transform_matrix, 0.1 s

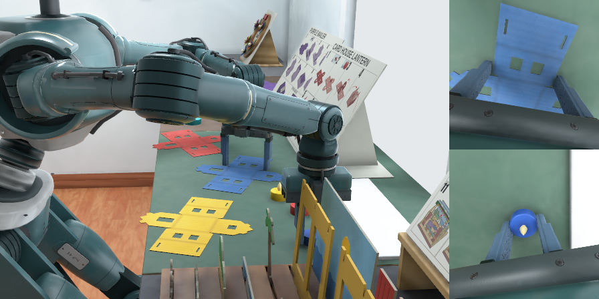R 512 -286 16, 0 -1 -100, 100 2 0, 36. L 436 120 12, 0 0 -100, 92 -40 0, 94. Base. Camera 295 -1165 462, 7 95 -31, 100 -7 0
right matrix: -0.021 1.000 0.000 0.512 1.000 0.021 -0.006 -0.286 -0.005 0.000 -1.000 0.016; gripper: 0.036
left matrix: 0.402 0.916 -0.005 0.436 0.916 -0.402 0.000 0.120 -0.002 -0.004 -1.000 0.012; gripper: 0.094
base: 0.000 0.000 0.000

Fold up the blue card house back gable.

right matrix: -0.021 1.000 -0.001 0.512 1.000 0.021 -0.006 -0.286 -0.006 -0.001 -1.000 0.015; gripper: 0.030
left matrix: 0.401 0.916 -0.009 0.436 0.916 -0.401 0.000 0.119 -0.004 -0.008 -1.000 0.010; gripper: 0.100
